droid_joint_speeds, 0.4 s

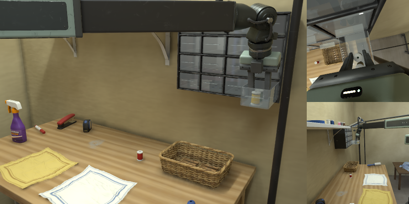R joints 87 369 13 -76 -45, 149 -948 1140, 24 -24 -94, -70 -71 0, 35. Torso joints 882. Camera -641 -434 1363, 94 -19 -27, -20 -98 0

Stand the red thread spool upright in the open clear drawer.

[0.00, 0.000, 0.00, 0.00, 0.00, 0.68, 0.047]
